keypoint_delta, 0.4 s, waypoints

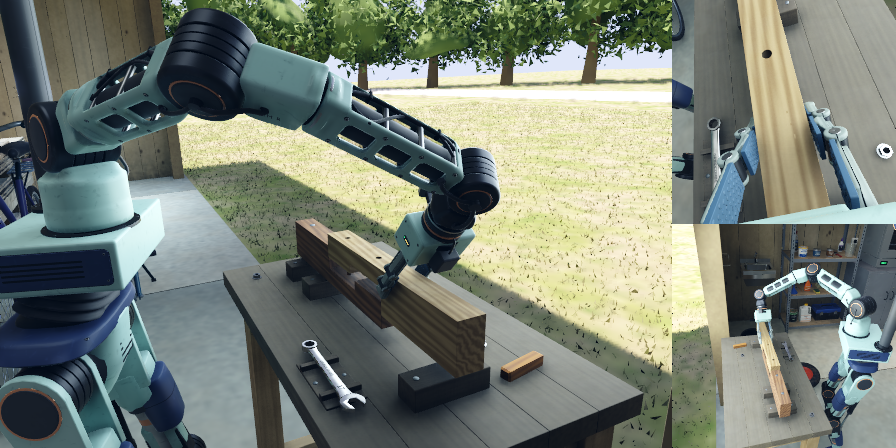R 97 357 811, -26 76 59, 91 0 41, 49. Base. Camera 492, -1 29 96, 100 4 0

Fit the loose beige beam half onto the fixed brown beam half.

R500521500508500503490500495
